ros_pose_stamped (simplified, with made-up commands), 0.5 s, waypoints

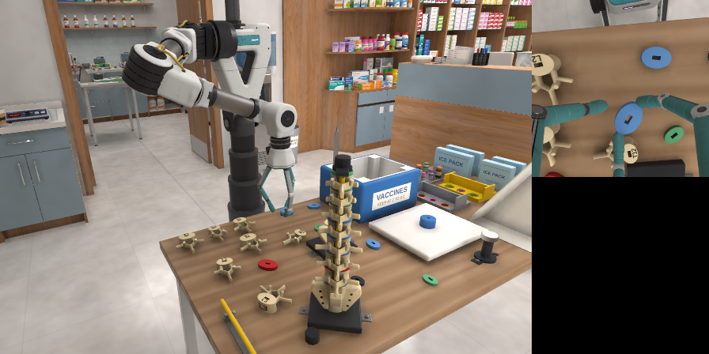R 416 -114 63, 1 0 -100, 64 77 1, 45, tips 0 -25 198, 28 14 199, -28 13 199. Base. Camera 1234 -706 566, -78 51 -36, 56 83 -3
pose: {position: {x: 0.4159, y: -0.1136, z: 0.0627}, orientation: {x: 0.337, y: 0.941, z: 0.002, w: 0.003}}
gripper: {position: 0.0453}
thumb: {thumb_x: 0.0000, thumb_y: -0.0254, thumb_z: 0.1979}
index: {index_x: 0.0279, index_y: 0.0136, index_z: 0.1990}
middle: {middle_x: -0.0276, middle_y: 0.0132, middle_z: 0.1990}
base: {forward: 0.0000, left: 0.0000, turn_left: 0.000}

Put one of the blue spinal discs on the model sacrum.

pose: {position: {x: 0.4693, y: -0.0760, z: 0.2584}, orientation: {x: 0.550, y: 0.835, z: 0.002, w: 0.001}}
gripper: {position: 0.0304}
thumb: {thumb_x: 0.0000, thumb_y: -0.0252, thumb_z: 0.1979}
index: {index_x: 0.0206, index_y: 0.0116, index_z: 0.1982}
middle: {middle_x: -0.0208, middle_y: 0.0116, middle_z: 0.1973}
